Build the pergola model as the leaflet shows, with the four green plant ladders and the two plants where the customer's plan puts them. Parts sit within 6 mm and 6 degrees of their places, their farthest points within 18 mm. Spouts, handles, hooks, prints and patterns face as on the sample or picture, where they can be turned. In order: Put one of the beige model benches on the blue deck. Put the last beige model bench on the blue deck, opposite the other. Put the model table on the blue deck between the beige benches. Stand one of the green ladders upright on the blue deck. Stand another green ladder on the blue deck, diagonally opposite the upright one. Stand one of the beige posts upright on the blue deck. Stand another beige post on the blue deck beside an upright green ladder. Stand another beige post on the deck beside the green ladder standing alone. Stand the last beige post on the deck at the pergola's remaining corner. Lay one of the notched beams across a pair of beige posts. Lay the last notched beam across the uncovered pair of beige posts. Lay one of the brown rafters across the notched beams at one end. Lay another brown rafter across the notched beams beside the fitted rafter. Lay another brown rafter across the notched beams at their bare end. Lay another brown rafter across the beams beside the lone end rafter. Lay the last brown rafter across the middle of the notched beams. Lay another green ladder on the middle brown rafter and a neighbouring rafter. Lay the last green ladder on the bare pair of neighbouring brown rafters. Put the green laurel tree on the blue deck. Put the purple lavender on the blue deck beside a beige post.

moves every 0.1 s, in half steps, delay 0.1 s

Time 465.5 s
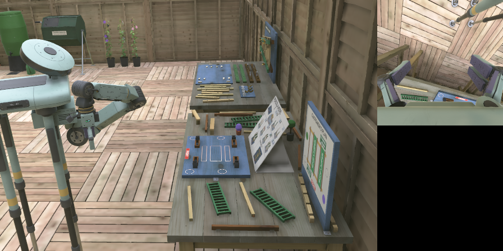C523 R388676620500600500469500595120e427651693

hold
R500494500
R500480500e500482500
R500466500e500464500
R500460500e500458500
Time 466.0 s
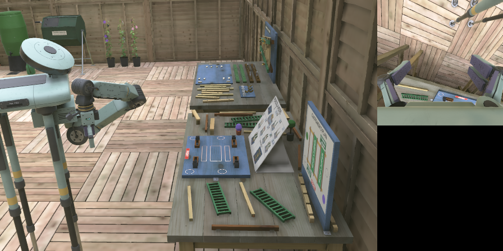C523 R388673620500600500469500595120e427649693

R500464500e502462501
R500476500e502474501
hold
hold
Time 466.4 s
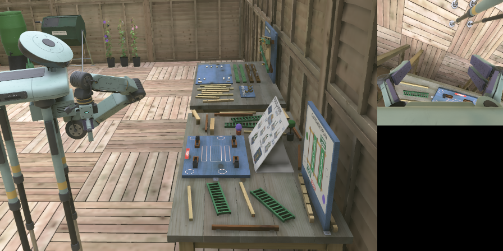C523 R388667620500600500469500595120e427641693

hold
hold
hold
B502501500
B508503501
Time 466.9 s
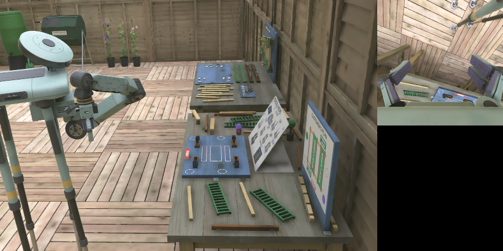C523 R388667620500600500469500595120e427641693

B518506502
B529510503
B538514503
B545517504
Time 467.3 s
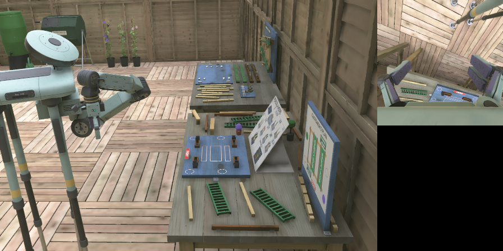C523 R396667627500600500468500595120e433641698

B552519505
B556520506
B561522506
B562523506
